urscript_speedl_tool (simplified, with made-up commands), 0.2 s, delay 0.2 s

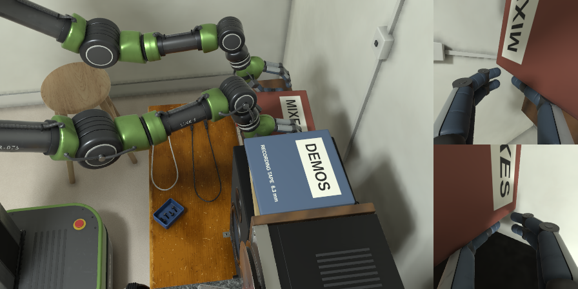R 203 996 769, 86 51 3, 50 -85 15, 18, tips 0 -18 145, 12 17 146, -12 17 146. L 190 997 979, 86 51 -4, -51 85 -13, 18, tips 0 18 145, 12 -17 147, -12 -17 147. Camera 1291, 0 79 61, 100 0 0

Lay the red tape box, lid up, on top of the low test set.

right: speedl(in_tool([0.008, -0.078, 0.045, 0.00, 0.00, 0.00]), a=5)
right: rq_move(222)
right: set_thumb([0.000, 0.000, 0.000])
right: set_index([0.000, 0.000, 0.000])
right: set_middle([0.000, 0.000, 0.000])
left: speedl(in_tool([-0.012, 0.078, 0.046, 0.00, 0.00, 0.00]), a=5)
left: rq_move(218)
left: set_thumb([0.000, 0.001, 0.006])
left: set_index([0.000, 0.000, 0.000])
left: set_middle([0.000, 0.000, 0.000])
